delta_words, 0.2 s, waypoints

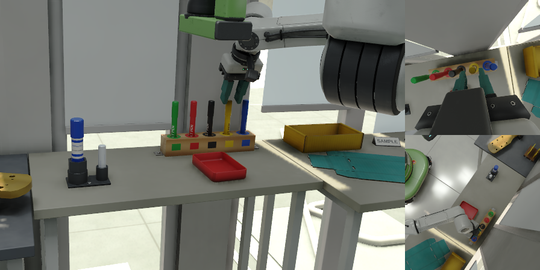R 94 269 1211, -15 91 39, 93 0 36, 30. Camera 420, 2 30 95, 100 -7 0

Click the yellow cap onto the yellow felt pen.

R right 8 up 30 near 23 tipaway 0 open 40
